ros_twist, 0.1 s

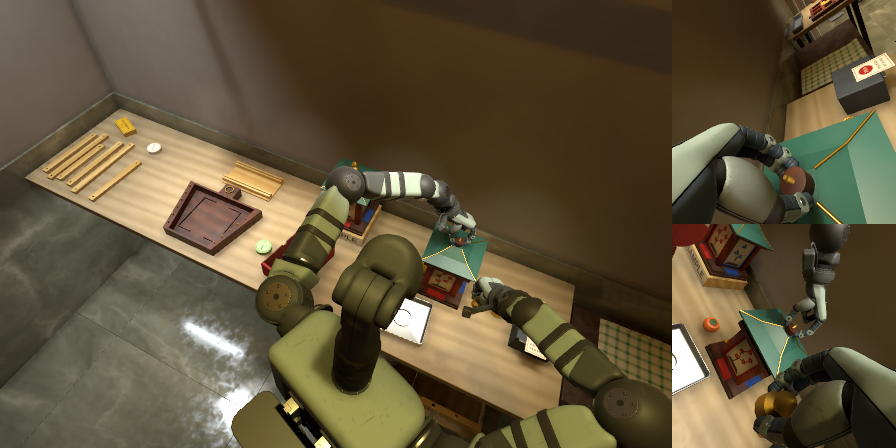R 461 -50 313, 1 1 -100, 77 64 1, 19, tips 13 22 105, 20 54 105, 6 54 106, -8 36 47. L 638 111 240, -10 -15 -98, -78 62 -2, 21, tips 13 -21 105, 19 -55 105, 6 -55 106, -8 -36 47. Base. Camera -127 -124 1204, 44 43 -79, 73 -68 3

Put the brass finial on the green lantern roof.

right_twist: {linear: {x: 0.000, y: 0.000, z: 0.000}, angular: {x: 0.00, y: 0.00, z: 0.00}}
right_gripper: {position: 0.004}
right_thumb: {thumb_x: 0.000, thumb_y: 0.000, thumb_z: 0.000}
right_index: {index_x: 0.000, index_y: 0.000, index_z: 0.000}
right_middle: {middle_x: 0.000, middle_y: 0.000, middle_z: 0.000}
right_ring: {ring_x: 0.000, ring_y: 0.000, ring_z: 0.000}
left_twist: {linear: {x: -0.001, y: -0.005, z: -0.025}, angular: {x: 0.00, y: 0.00, z: 0.00}}
left_gripper: {position: 0.007}
left_thumb: {thumb_x: 0.000, thumb_y: 0.000, thumb_z: 0.000}
left_index: {index_x: 0.000, index_y: 0.000, index_z: 0.000}
left_middle: {middle_x: 0.000, middle_y: 0.000, middle_z: 0.000}
left_ring: {ring_x: 0.000, ring_y: 0.000, ring_z: 0.000}
cmd_vel: {linear: {x: 0.000, y: 0.000}, angular: {z: 0.00}}
